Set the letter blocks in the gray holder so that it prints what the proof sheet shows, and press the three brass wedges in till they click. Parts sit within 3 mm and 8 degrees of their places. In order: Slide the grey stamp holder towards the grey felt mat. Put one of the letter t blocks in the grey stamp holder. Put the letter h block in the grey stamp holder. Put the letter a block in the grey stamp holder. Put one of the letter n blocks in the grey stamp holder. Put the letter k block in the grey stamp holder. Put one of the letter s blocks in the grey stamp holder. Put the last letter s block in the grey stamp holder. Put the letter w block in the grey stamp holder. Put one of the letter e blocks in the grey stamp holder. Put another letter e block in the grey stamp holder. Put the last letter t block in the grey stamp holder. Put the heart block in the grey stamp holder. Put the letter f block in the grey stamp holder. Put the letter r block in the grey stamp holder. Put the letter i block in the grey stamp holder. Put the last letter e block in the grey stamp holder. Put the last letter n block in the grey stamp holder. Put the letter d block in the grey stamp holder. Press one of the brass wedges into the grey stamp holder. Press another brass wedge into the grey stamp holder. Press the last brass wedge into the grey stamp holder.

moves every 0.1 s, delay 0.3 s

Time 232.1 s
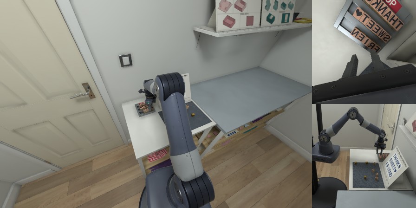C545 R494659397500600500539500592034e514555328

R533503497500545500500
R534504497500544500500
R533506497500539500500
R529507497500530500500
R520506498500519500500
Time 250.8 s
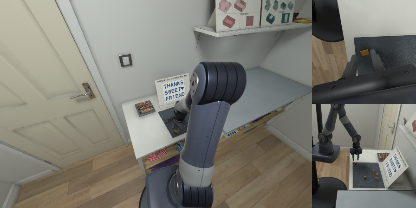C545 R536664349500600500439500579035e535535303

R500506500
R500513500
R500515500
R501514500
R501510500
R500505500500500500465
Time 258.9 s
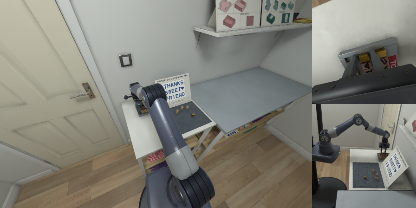C545 R464665403500600500462500593035e498571335

R562491493500520500500
R564498493500523500500
R564501493500525500500
R566500492500527500500
R566500492500529500500
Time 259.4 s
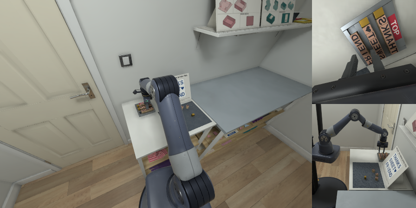C545 R489659401500600500491500600035e512558331

R564501492499529500500
R564501492499529500500
R565500492500530499500
R566500492500530499500
R564501492500529500500
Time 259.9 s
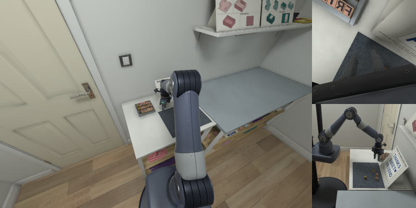C545 R524660396499600499544501590035e529552328

R564501492500528500500
R563501492500526499500
R560503492500523499500
R553505493500520500500
R540507495500515500500
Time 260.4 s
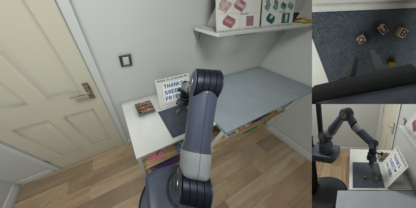C545 R559660392500600500584500554035e546551326

R527507496500509499500
R514504498500504499500
hold
hold
R499500499
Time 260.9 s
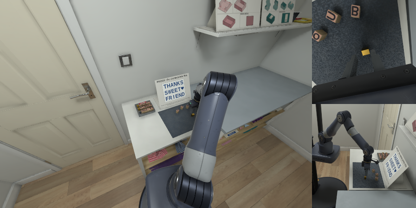C545 R579664390500600500595500532035e556554327

R500501499
R500506500
R500512500
R500515500
R500514499
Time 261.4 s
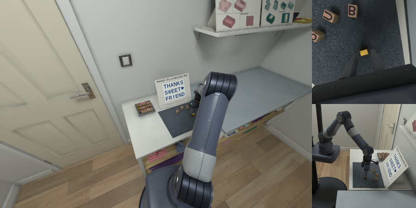C545 R579665390500600500595500532035e556555327

R500509499
R500505499500500500465
hold
hold
hold
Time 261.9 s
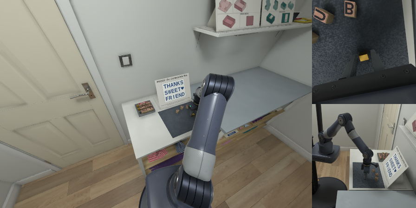C545 R579671390500600500595500532032e557558330

hold
hold
R500497499
R500483499
R497468499501499500500
R480464500501493500500
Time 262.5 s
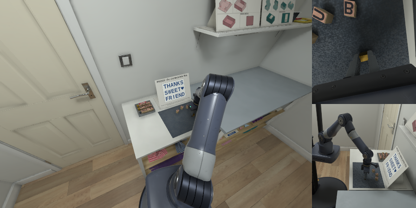C545 R579670390500600499595500532021e557558330

R460469500500486500500
R446481501500479500500
R440493501501476500500
R436499502501473501500
R435500502501471501500
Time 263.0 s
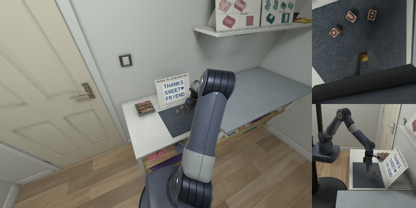C545 R564656391500600501587500550021e547549323

R435500501501469500500
R435499501502469500500
R436499501502470500500
R437500502502470500500
R437500502502470500500
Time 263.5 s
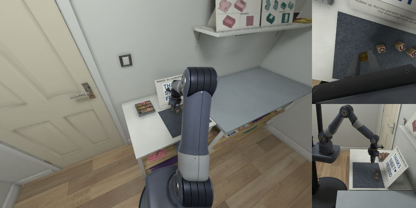C545 R525656392499600503542498591021e531547322

R437500501502471500500
R436499501502472500500
R437500501501474500500
R442502501501478500500
R449504501502482500500
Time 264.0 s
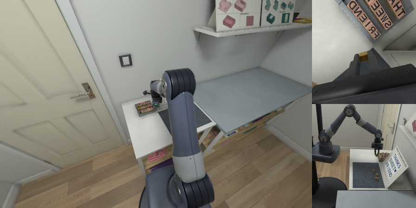C545 R494656393498600505493495600021e515550323

R461505501501487500500
R473507500501491500500
R487505500
hold
hold
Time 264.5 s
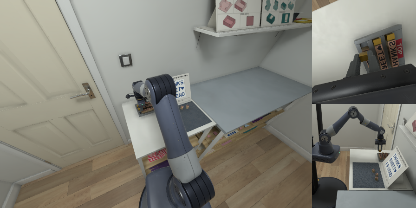C545 R469659394498600506463494592021e503557326

hold
R501505500500500500500
R502511500
R502512500
R501509499
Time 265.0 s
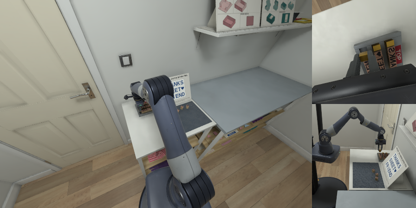C545 R467661394497600506462493592021e502558326

R501506499
R501504499
R502501498
R502500497
R501503499497499499500
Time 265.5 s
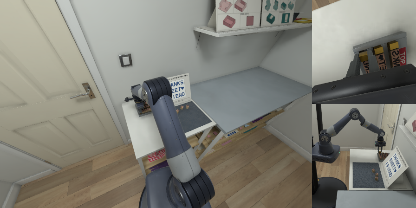C545 R468666394497600506462493592021e501560328

R500506501493499497500
R500506500
R500504499
hold
hold
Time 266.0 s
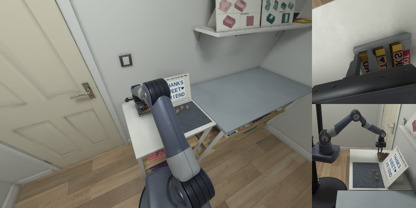C545 R468669394500600500461500592021e500564331

R501504499
R501507499
R501510499
R501512499
R501512500
R501511500
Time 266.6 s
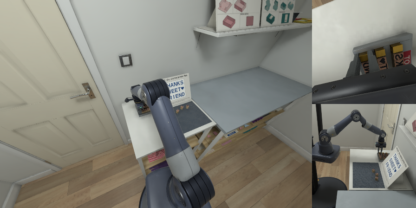C545 R467669395500600500461499592021e500564331

R502507499
R502503499
R502502499
hold
hold
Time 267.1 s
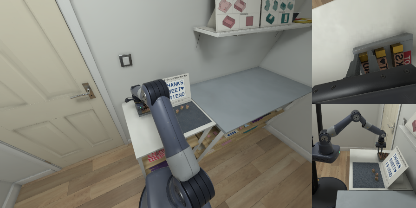C545 R467669395500600500461500592021e500564331

R501500499
R501499499
R501498499
hold
hold
R502500500
R502502500500500500510
R502502500500500500508
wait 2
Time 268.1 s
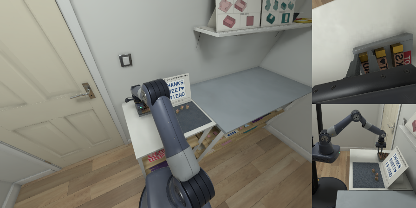C545 R468669395500600500461500592021e500564331

R500496499
R501482498
R503466496500500500540
R509452487500500500540
R516446478500500500540
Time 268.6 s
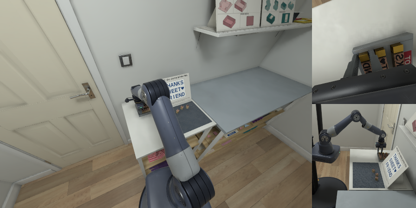C545 R468667394500600500461500592029e501563330

R521443471500500500540
R523448468499500500540
R524454467499500500540
R524461468499500500540
R521477472499500499532
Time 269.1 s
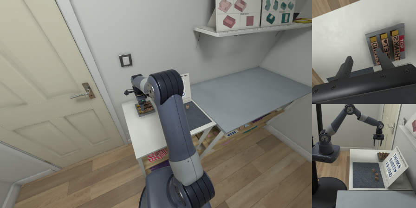C545 R476639383500600500461499592069e510544314

R516493478
R509500487
hold
R501500499
hold
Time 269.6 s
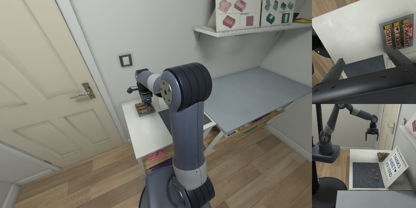C545 R485628370500600500461500592110e517535300

hold
hold
hold
hold
hold
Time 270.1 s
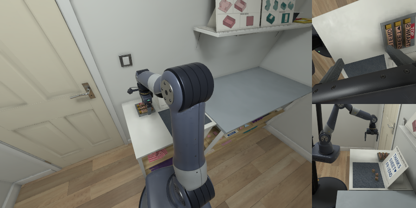C545 R485629370500600500461501592110e517535300

hold
hold
hold
hold
hold
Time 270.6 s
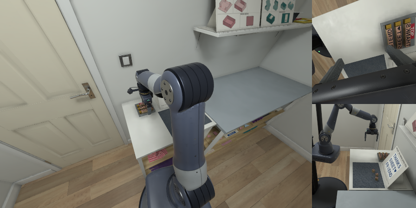C545 R485629370500600500461501592110e517535300

done
